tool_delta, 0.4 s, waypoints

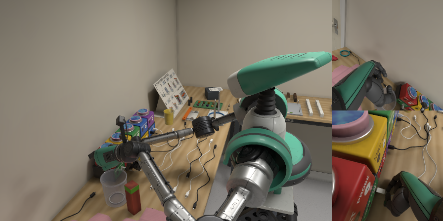R -235 869 1092, -53 83 -17, 42 43 80, 0, tips 15 37 107, 19 52 109, 7 45 62, -11 43 56, -22 42 51. L -246 537 794, -20 46 86, 93 -17 31, 15, tips 18 -26 107, 17 -68 107, 6 -43 74, -10 -40 67, -21 -39 60. Base. Camera 895, -2 43 90, 100 4 0

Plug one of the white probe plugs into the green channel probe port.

R512497503500500500501t504514491i503486491m500500500r500500500l500500500 L500499501500500500501t500500500i500500500m500501500r500500500l500499500 B500500500
